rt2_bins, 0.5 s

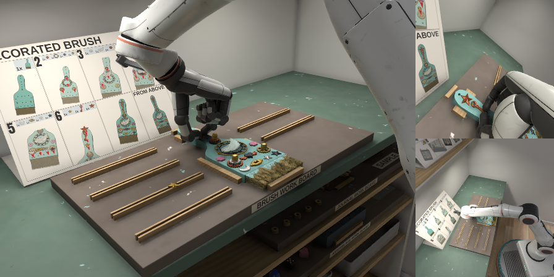R 588 -393 838, -4 -4 -100, -34 -94 5, 0, tips 24 54 155, 26 80 157, 9 64 89, -14 61 79, -31 59 72. Base. Camera 183 320 1205, 44 -80 -41, -89 -46 -4

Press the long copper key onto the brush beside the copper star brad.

0 130 130 130 128 128 128 255 128 128 128 128 128 128 128 128 128 128 128 128 128 128 128 128 128 128
